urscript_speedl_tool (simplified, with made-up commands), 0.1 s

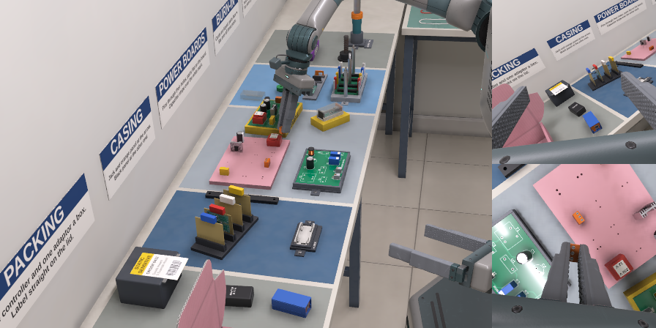R 39 990 1788, -24 96 -14, -51 0 86, 12. L 253 834 1042, -77 7 64, 63 28 73, 128. Base. Camera 1871, -4 53 85, 100 7 0

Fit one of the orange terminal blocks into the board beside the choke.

right: speedl(in_tool([-0.111, -0.023, -0.023, -0.16, 0.00, 0.61]), a=5)
right: rq_move(254)
left: speedl(in_tool([0.000, 0.000, 0.000, 0.00, 0.00, 0.00]), a=5)
left: rq_move(0)
set_base([0.000, 0.000, 0.00])
